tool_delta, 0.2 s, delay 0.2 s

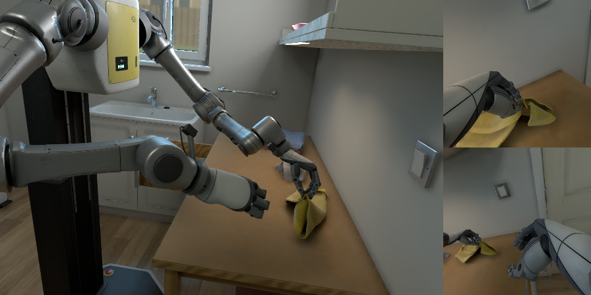R 75 323 593, 28 64 71, 93 1 -37, 43, tips 14 21 134, 25 80 135, 7 80 135, -12 81 131. L 294 433 847, 11 97 -22, -99 13 7, 0, tips 19 -53 132, 25 -71 135, 6 -69 135, -12 -66 131. Base. Camera 1363, 3 33 94, 100 -8 0

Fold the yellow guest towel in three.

R500500500500500500499t500500499 L499501496499501500499t503474485i498516495m500510496r500500500 B500500500
